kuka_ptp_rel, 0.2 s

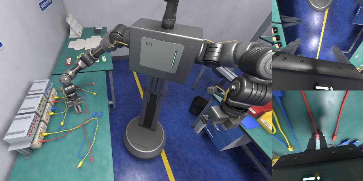R joints -12 51 6 78 -66 -16 13, 327 -541 16, 21 25 -94, -77 64 0, 13. L joints 133 44 -118 133 -73 25 -157, 402 292 452, 0 0 -100, -48 88 0, 110. Torso joints 927. Camera 735 75 883, -67 -21 -71, -35 93 5

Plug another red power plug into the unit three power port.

R: PTP_REL {A1 0.03, A2 0.00, A3 -0.02, A4 -0.06, A5 0.00, A6 0.02, A7 -0.03}
R: GRIP(0.0)
